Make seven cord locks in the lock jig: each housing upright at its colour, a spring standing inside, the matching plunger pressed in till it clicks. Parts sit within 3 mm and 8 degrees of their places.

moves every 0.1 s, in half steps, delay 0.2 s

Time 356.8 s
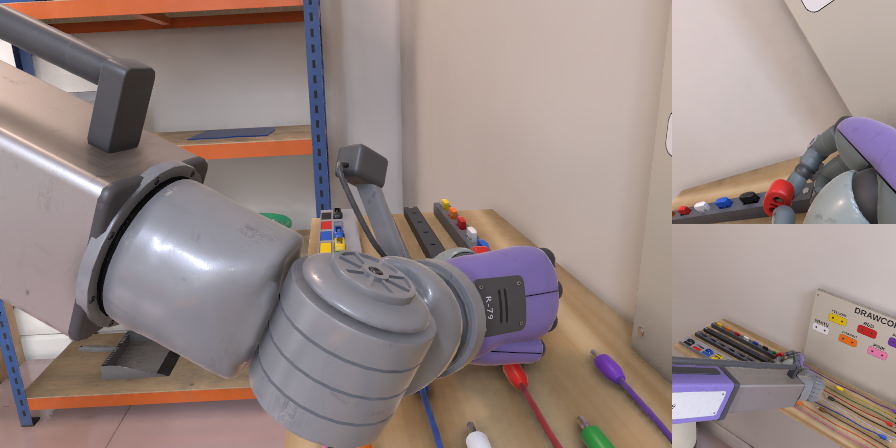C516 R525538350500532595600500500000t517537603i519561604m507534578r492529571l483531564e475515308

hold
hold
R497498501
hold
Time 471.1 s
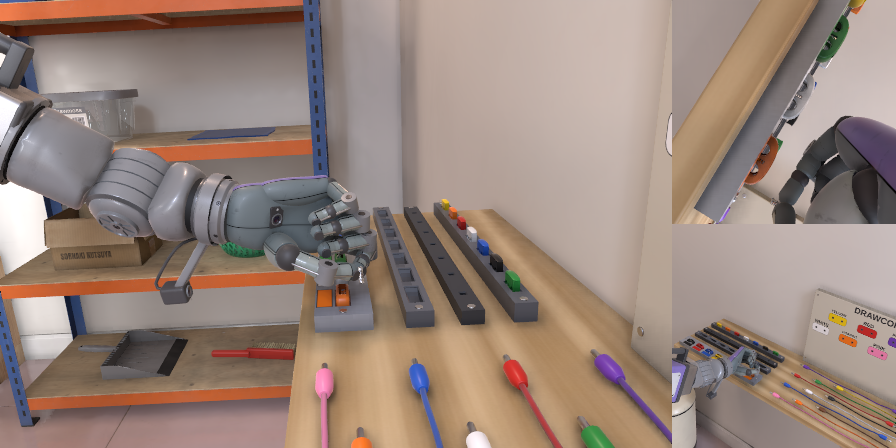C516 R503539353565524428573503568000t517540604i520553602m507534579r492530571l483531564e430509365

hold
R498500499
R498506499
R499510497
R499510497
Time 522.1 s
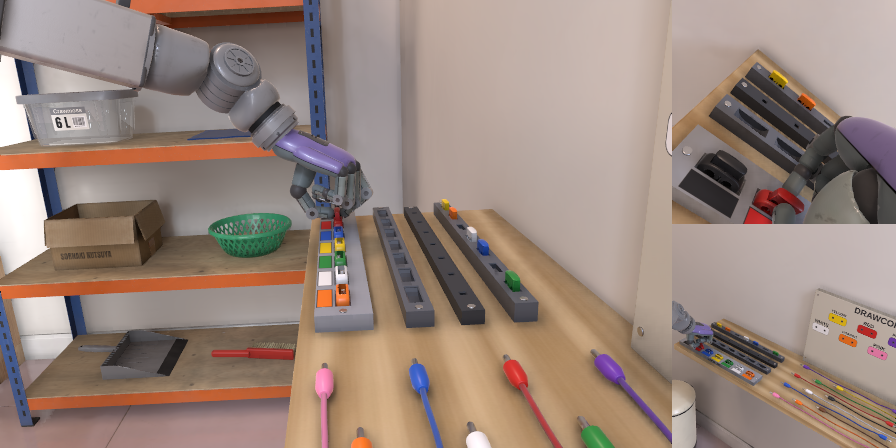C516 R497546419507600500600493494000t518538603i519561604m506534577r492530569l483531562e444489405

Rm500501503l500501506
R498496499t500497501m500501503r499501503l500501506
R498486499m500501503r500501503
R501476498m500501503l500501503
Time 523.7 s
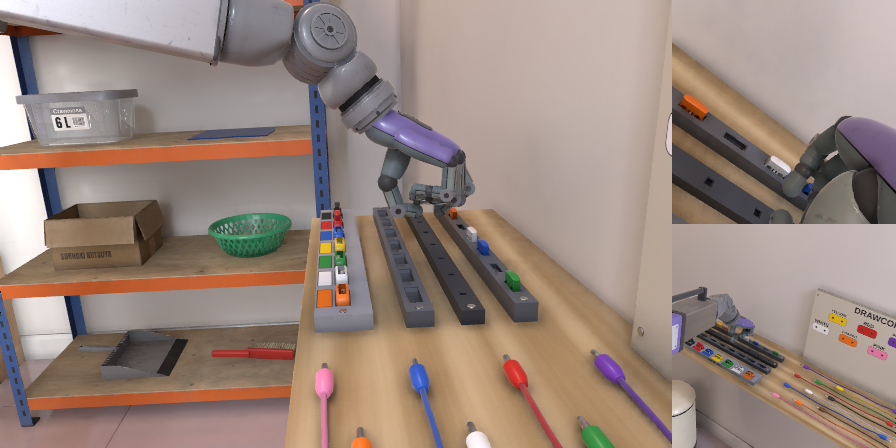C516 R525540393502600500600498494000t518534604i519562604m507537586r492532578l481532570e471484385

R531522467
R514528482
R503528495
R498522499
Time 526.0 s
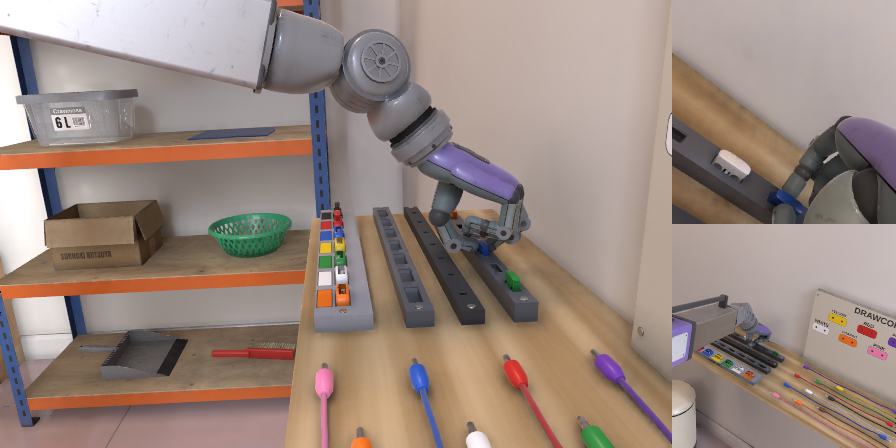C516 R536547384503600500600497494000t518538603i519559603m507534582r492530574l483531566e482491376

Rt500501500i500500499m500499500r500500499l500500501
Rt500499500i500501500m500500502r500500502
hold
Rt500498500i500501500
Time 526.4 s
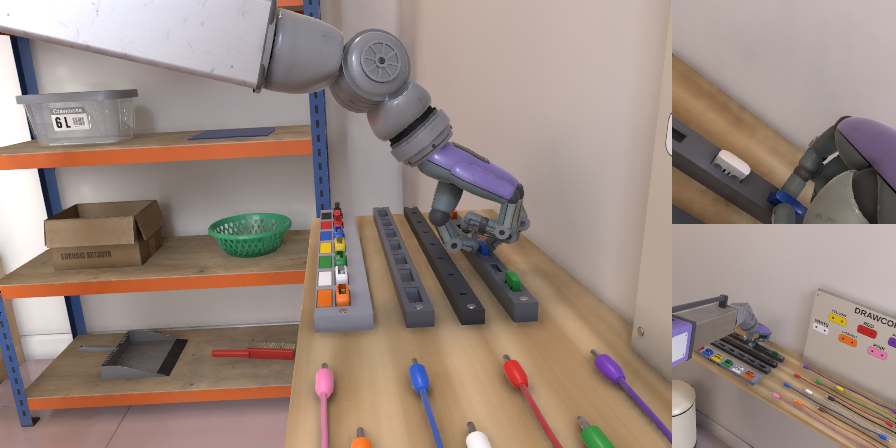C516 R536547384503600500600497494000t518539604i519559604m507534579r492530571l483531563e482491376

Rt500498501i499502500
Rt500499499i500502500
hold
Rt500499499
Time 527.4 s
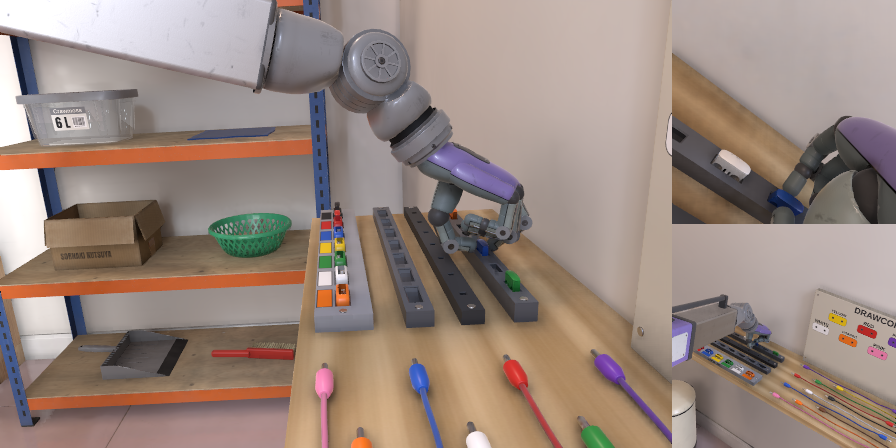C516 R536547384503600500600497494000t518536603i519561603m507534581r492530573l482531564e482491376

R498502499l500501502
Rm500501503r499501503l500501502
Rt500499500m499502503r499501502l500501504
Rl500501504
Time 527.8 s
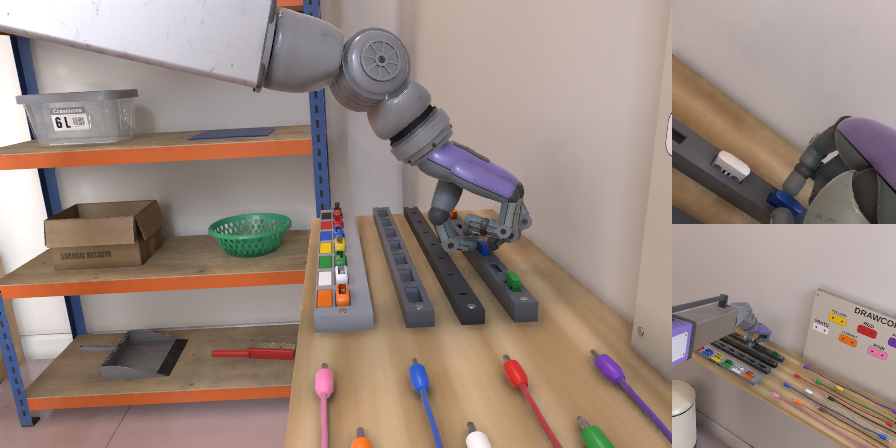C516 R536547384503600500600497494000t518535603i519562604m507534583r492530575l482531566e482491377

Ri499500500r500500501l500501502
Rt500502500m500500501l500501502
Rt500505500
hold
hold
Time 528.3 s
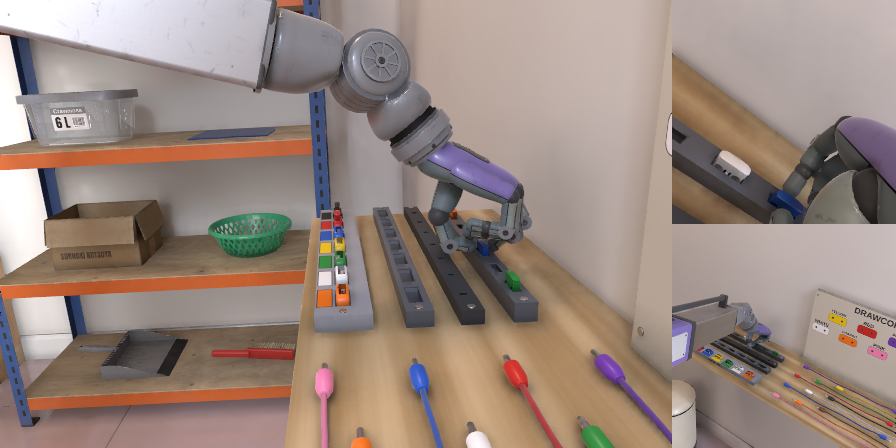C516 R536547384503600500600497494000t518535604i518562604m506536586r491531578l482532570e482491377

hold
hold
Rt500501500
hold
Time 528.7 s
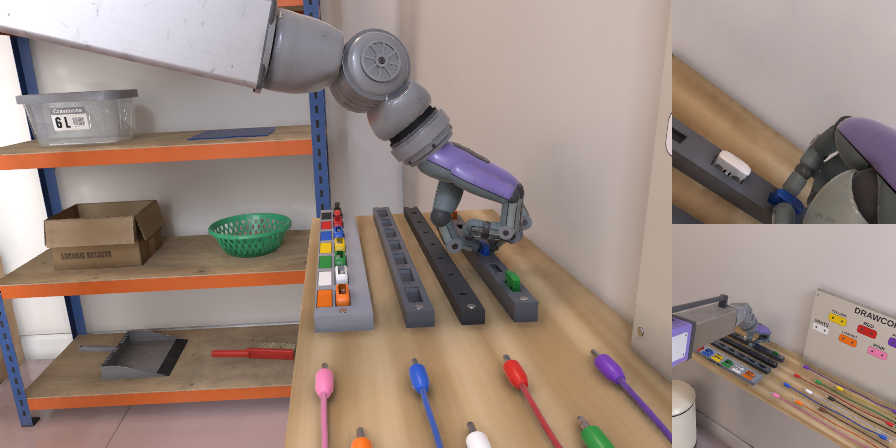C516 R536547384503600500600497494000t518539604i518562604m506536586r491531578l482532570e482491377

Rt500502500
hold
hold
Rt500497500i500499500
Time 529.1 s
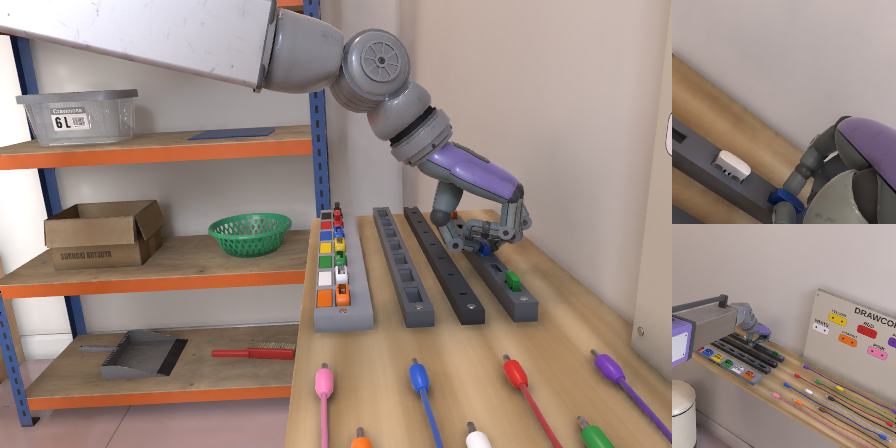C516 R536547384503600500600497494000t518540604i518562604m506536586r491531578l482532570e482491377

Rt500499499i501497499m500499497r500499496l501499498
Rm500498496l501499496
Rm500498496r500499496
R498498499t500501499m500498496r500499496l501499496
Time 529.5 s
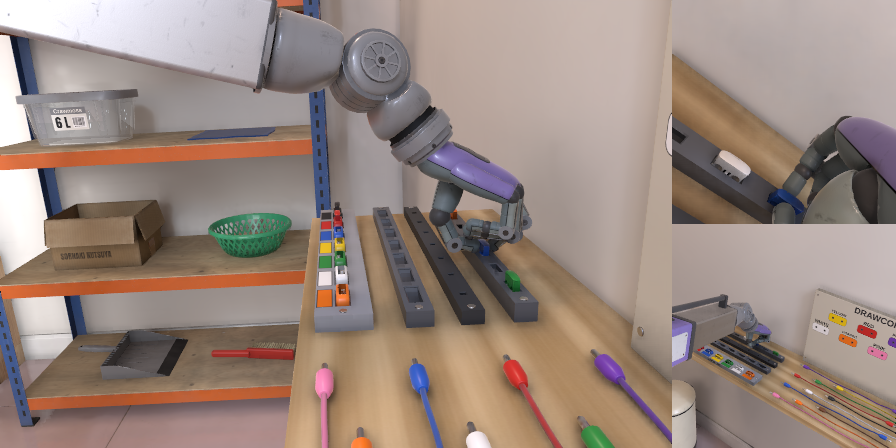C516 R536547384503600500600497494000t518539603i519561604m506536585r491531577l482532569e482491377

Ri500498499m500499496r500499496l501500497
Rr500499496l501500497
Rt500502500m500500497r500499496
Rm500500497
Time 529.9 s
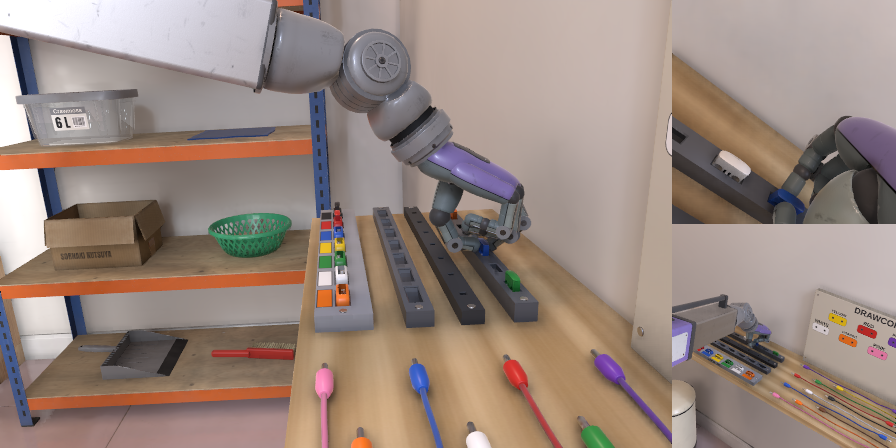C516 R536547384503600500600497494000t518539603i519560604m506533581r492530573l483531565e482491377

Rr500500497
hold
hold
hold
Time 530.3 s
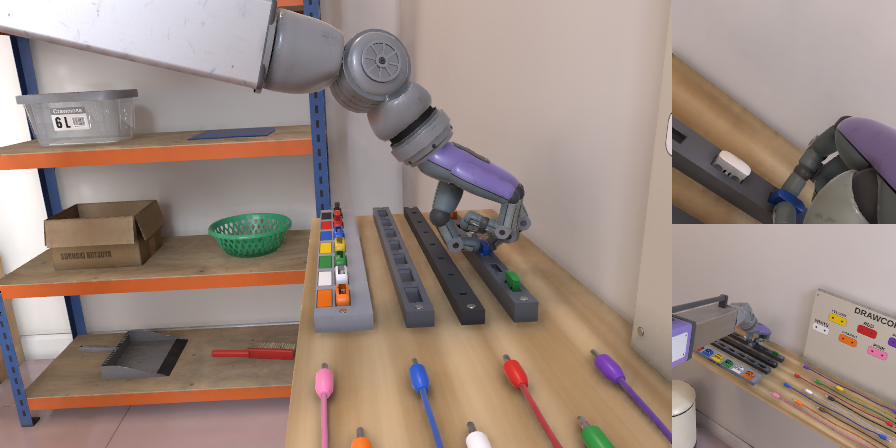C516 R536547384503600500600497494000t518540603i519559603m506534577r492529570l483531562e482491377

R498494499t500502499
R498486499
R496476500
R493468501
R482464509
R459470522
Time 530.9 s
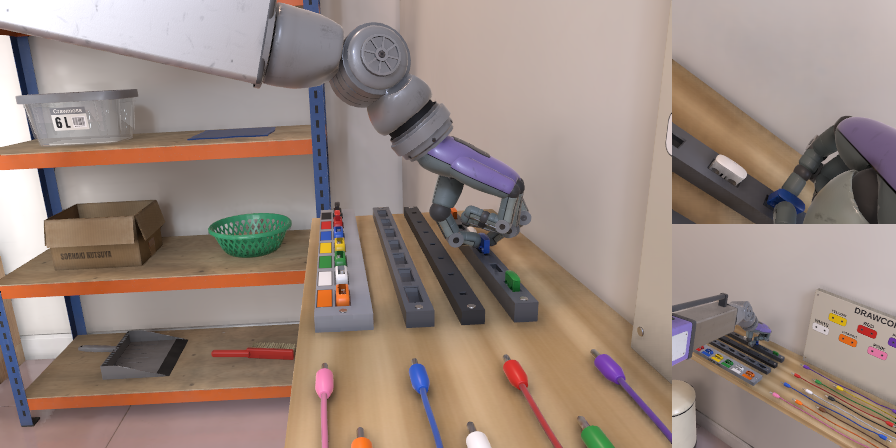C516 R536545384503600500600497494000t517540603i519559603m506534577r492529570l483531562e482489377

R436478537
R420488546
R414494552
R414498552
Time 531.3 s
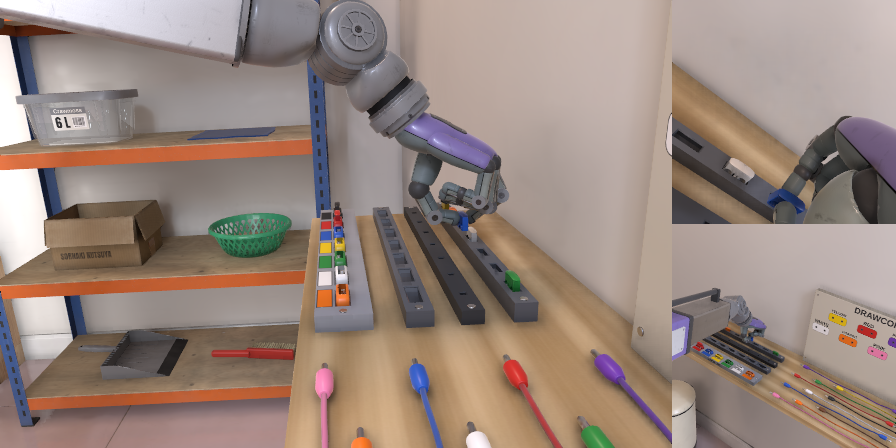C516 R529540388503600500600497494000t517540603i519559603m506534577r492529570l483531562e475484380

R412498551
R412498551
R415500550
R429504542
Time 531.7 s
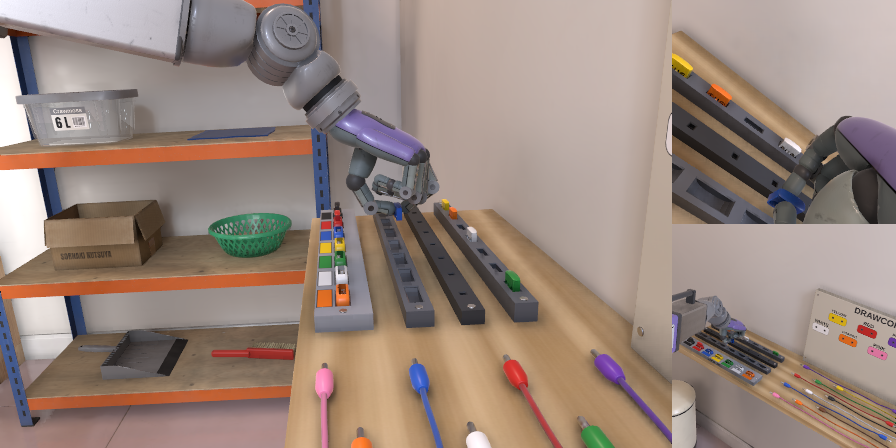C516 R512539398503600500600497494000t517540603i519559603m506534577r492529570l483531562e459483388

R446506530
R471504517
hold
hold
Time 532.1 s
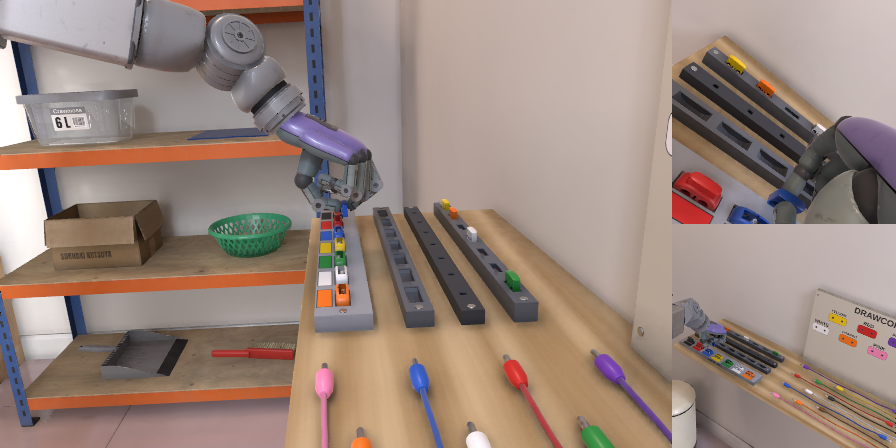C516 R498540406503600500600497494000t517540603i519559603m506534577r492529570l483531562e446484394

R499500497
hold
hold
R498504499
R498512499
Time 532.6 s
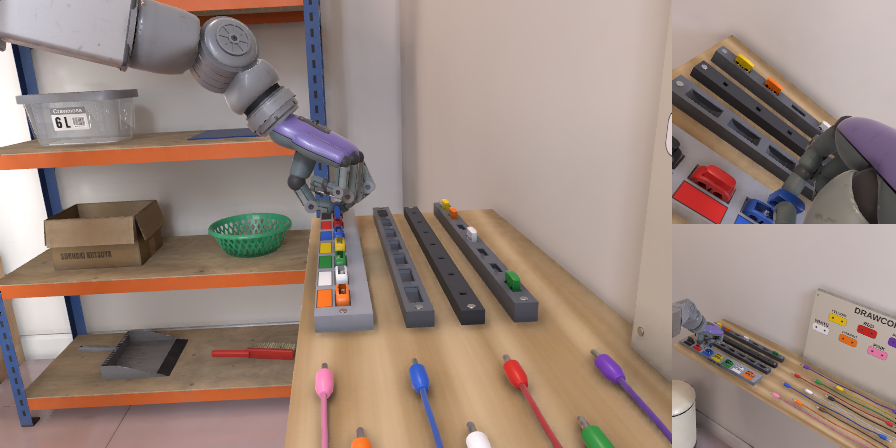C516 R496541407503600500600497494000t517540603i519559603m506534577r492529570l483531562e445484395

R498514499
R500510500
R500504500
R498502499
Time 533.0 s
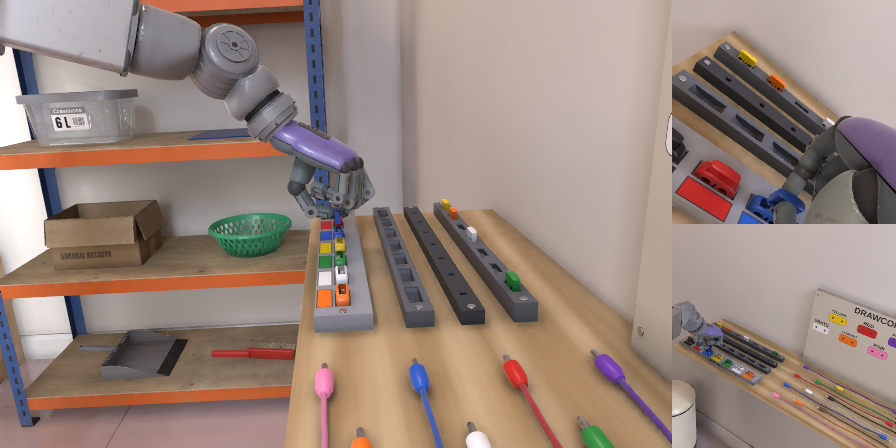C516 R496543407503600500600497494000t517540603i519559603m506534577r492529570l483531562e445486395

hold
hold
hold
R501496498
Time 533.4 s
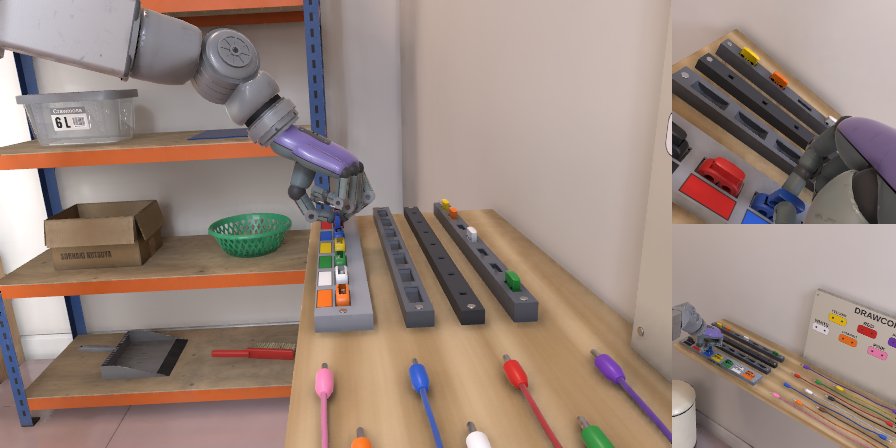C516 R496544407503600500600497494000t517540603i519559603m506534577r492529570l483531562e445487395

hold
hold
R498500499
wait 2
R499498497
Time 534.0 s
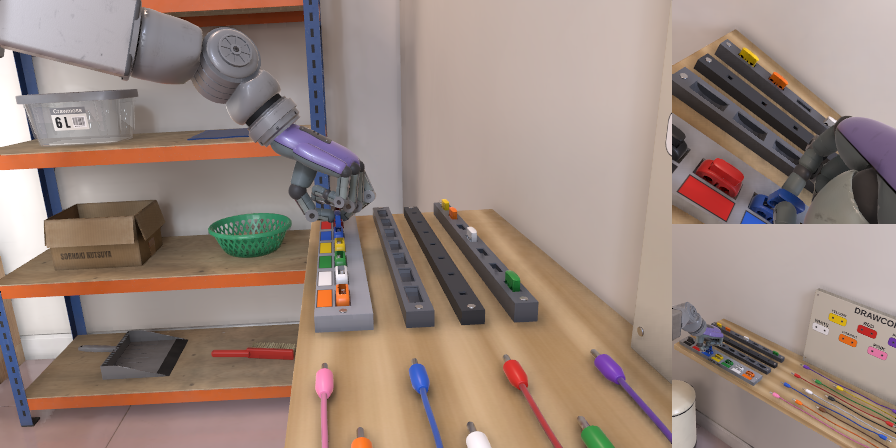C516 R496544407503600500600497494000t517540603i519559603m506534577r492529570l483531562e445487395

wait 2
R498500499
R498502499
R498504499
R499504497
R499504497
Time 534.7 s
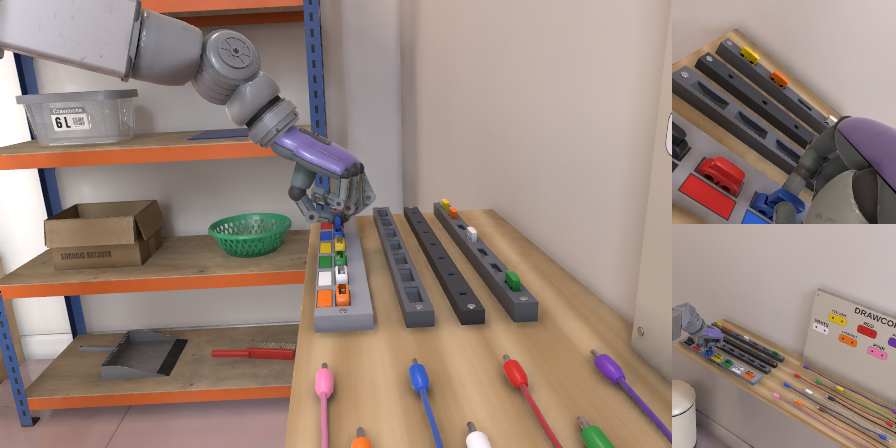C516 R496544407503600500600497494000t517540603i519559603m506534577r492529570l483531562e445487395

R499504497
hold
R498500499
hold
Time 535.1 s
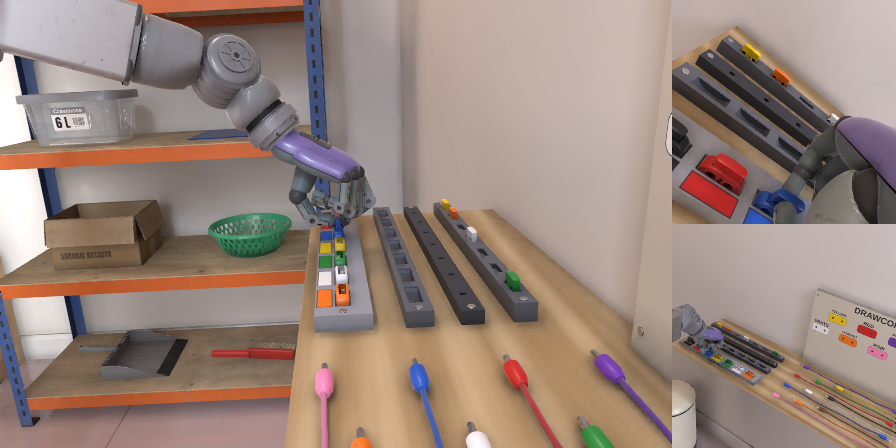C516 R496545407503600500600497494000t517540603i519559603m506534577r492529570l483531562e445488395

hold
Rt500501499i500499500r500500499
Rt500500499i500499500r500501500l499500500
Rt500499500i500501500r499500500l499500500
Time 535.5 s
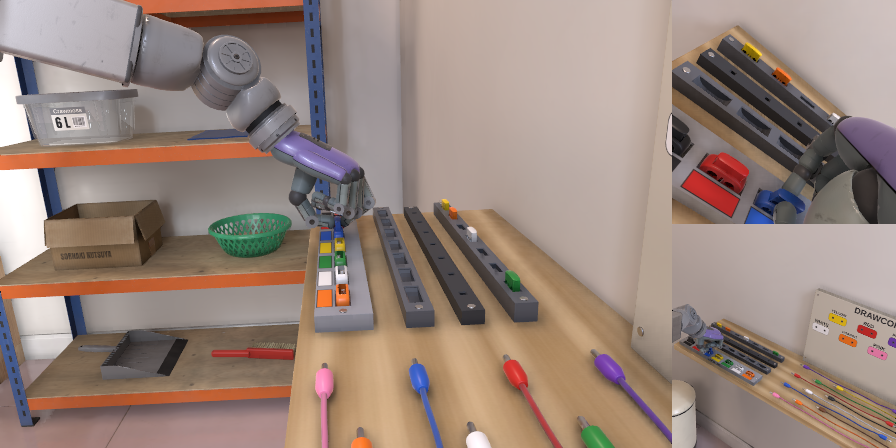C516 R496545407503600500600497494000t517540603i519559603m506534577r492529570l483531562e445488395

Rt500499500r500499500l501500500
Rt500499501i500502500r500499500l501500500
Rt500498501
Rt500499500
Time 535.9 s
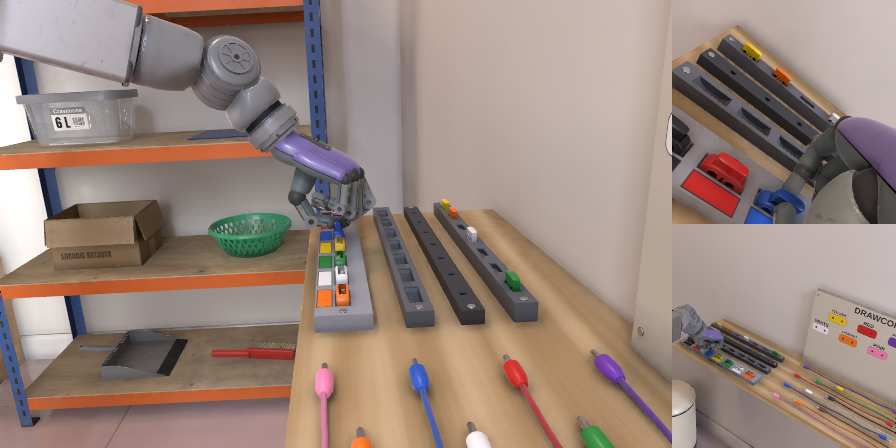C516 R496545407503600500600497494000t517539603i519560604m506534577r491529570l482531562e445488395

Rt500497500m500501503r500501502l500500502
Rt500497500m500501505r500501503l500501506
Rm500501506
R498492499m500501506r500501503l500501506
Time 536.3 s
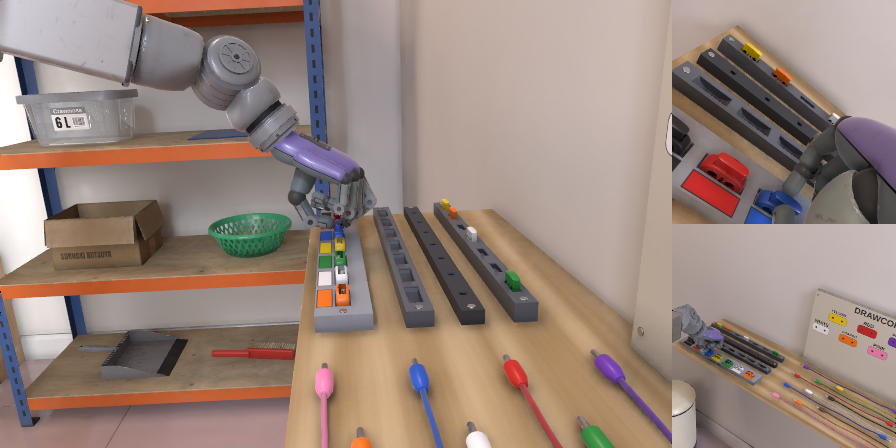C516 R496545407503600500600497494000t517538603i519562604m506534577r492529571l483531562e445488395

R498482499t500499500r500501503
R500476500m500501503r499501503l500501503
R505472503m500501502l500501502
R523476512m500501502
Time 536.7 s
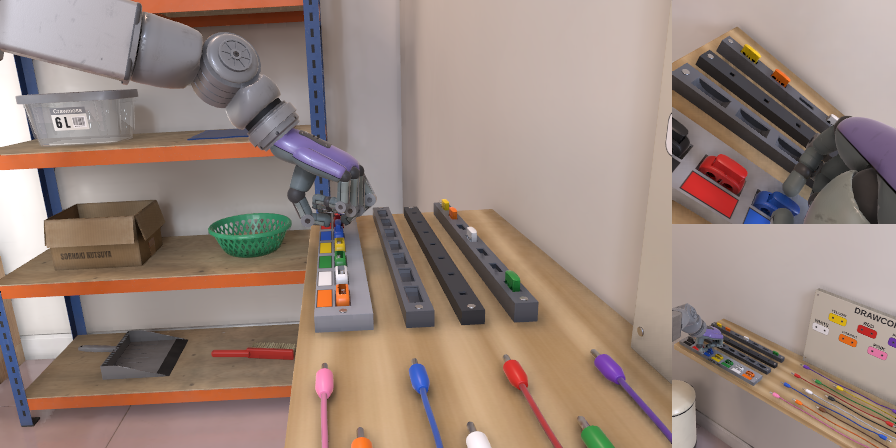C516 R496544407503600500600497494000t517535604i519562604m506535584r492531576l482532568e445487395

R547484527l500500501
R567492540
R579494548
R582496550
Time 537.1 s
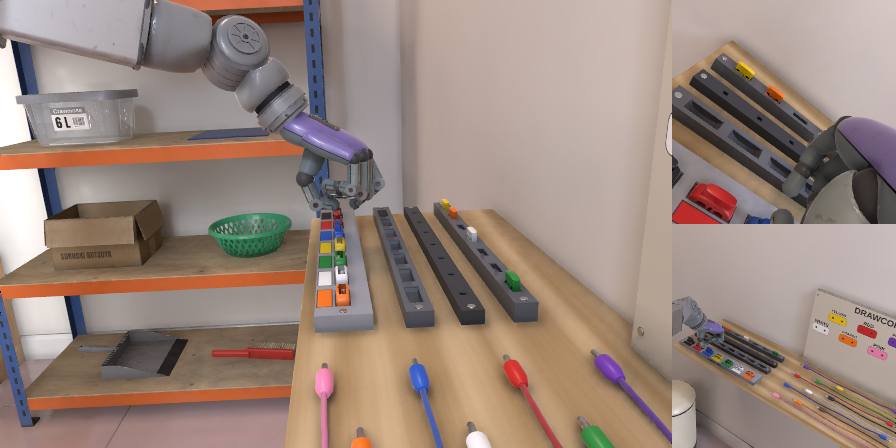C516 R501540410502600500600498494000t517535603i519562604m506536586r491531578l482532570e450484398

R582498550
R584498551
R584496551
R577500547
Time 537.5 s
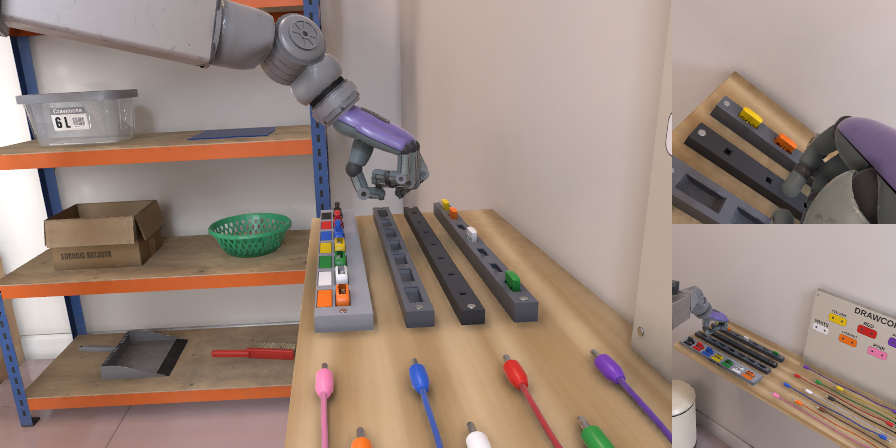C516 R517540420502600499600498494000t517535603i519562604m506536587r491531578l481532570e466484407

R564508538
R543518527
R522526514
R509528505
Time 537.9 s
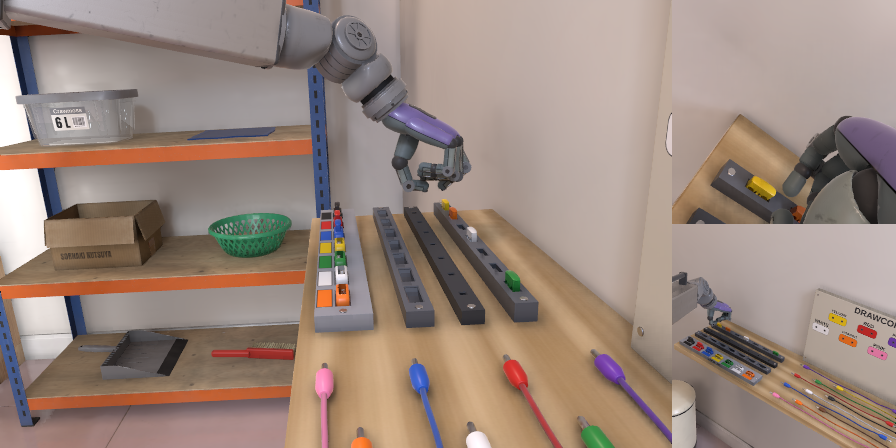C516 R532540430502600499600498494000t517535603i519562604m506536587r491531578l481532570e481485417

R501524498
R498516499
R498506499
hold
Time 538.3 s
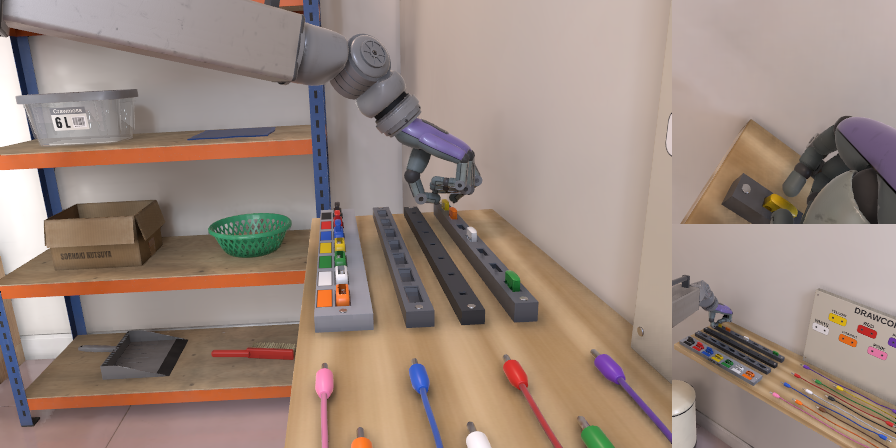C516 R536546432502600500600498494000t517535603i519562604m506536587r491531578l481532570e484490419

hold
hold
R498494499
hold
R496496498
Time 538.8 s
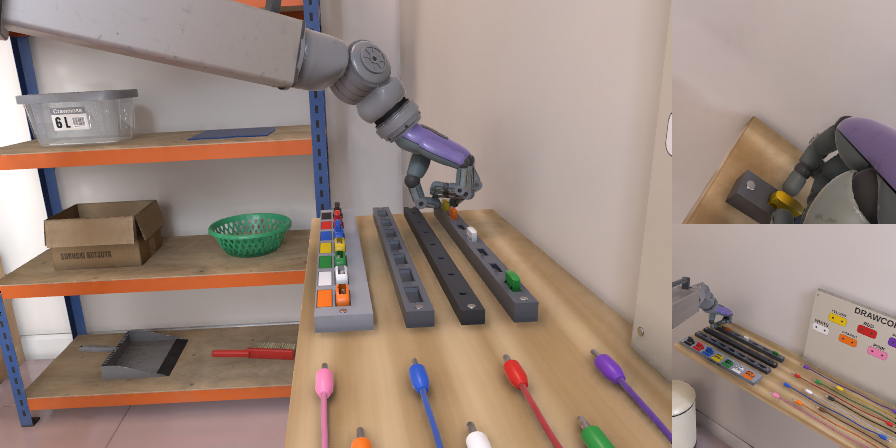C516 R536547432503600500600497494000t517535603i519562604m506536587r491531578l481532570e484491419

R496500498
hold
hold
hold
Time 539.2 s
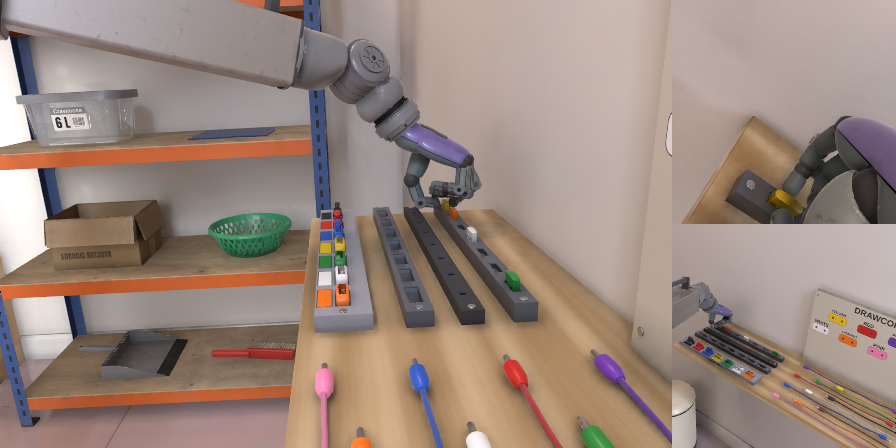C516 R535547432503600500600497494000t517535603i519562604m506536587r491531578l481532570e484491418

Rt500503501i500497500
Rt500504501i500496500
Rt500504500
Rt500503500i499501500
Rt500499499i500499499
Rt501500498i501497498m500500498r500499498l501500499
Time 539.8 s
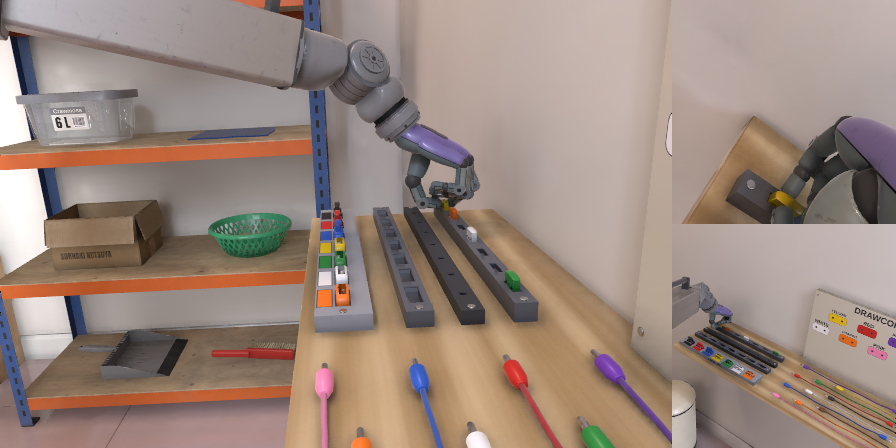C516 R535547432503600500600497494000t517538604i519559604m506536587r491531578l481532570e484491418

Rm500498496r501499496l502499496
Rt500501499m500498496
Rt500502500m500498496r500499496l501499496
Ri500498500m500499496r500499496l501500497
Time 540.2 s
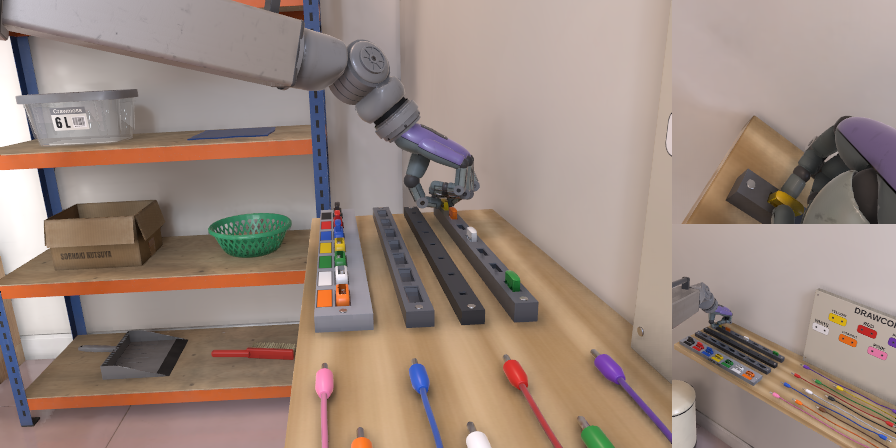C516 R535547432503600500600497494000t518537603i519557603m506536585r491531577l482532569e484491419

Rm500499496r500499496
Rt500502499m500499497r500499496l501500498
R498494499t500503499i500497499m500500497
R498484499r500500497
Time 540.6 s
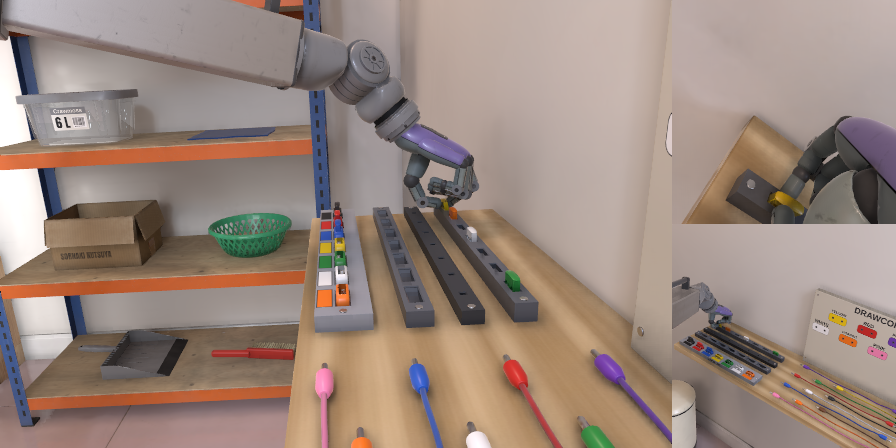C516 R535547432503600500600497494000t518538604i519557603m507534580r492530572l483531564e484491418

R497472496
R494464495
R477464479
R452472457
